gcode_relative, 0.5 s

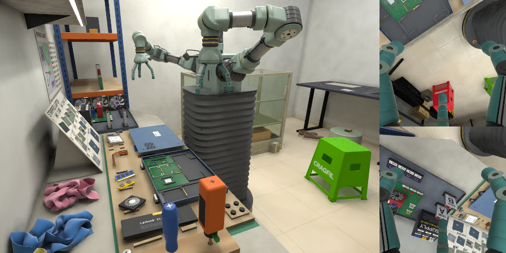R 421 -303 286, 0 1 -100, -3 100 1, 133, tips 0 -75 147, 65 37 147, -65 37 147. L 302 439 322, 0 0 -100, 0 -100 0, 133, tips 0 75 147, 65 -38 147, -65 -38 147. Base. Camera 701 1207 467, -36 -87 -33, -92 38 0

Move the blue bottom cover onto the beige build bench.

T1 G91 G1 X13.0 Y94.0 Z-49.8 A3.2 B-2.6 C16.7 S96.7
T1 M100 (thumb) 0.0 9.4 -0.1
T1 M100 (index) -15.1 -8.6 0.0
T1 M100 (middle) 15.1 -8.3 0.0
T2 G91 G1 X0.0 Y0.3 Z-0.1 A0.0 B0.0 C0.0 S97.3
T2 M100 (thumb) 0.0 -8.9 0.4
T2 M100 (index) -14.2 8.1 0.4
T2 M100 (middle) 14.2 8.1 0.4
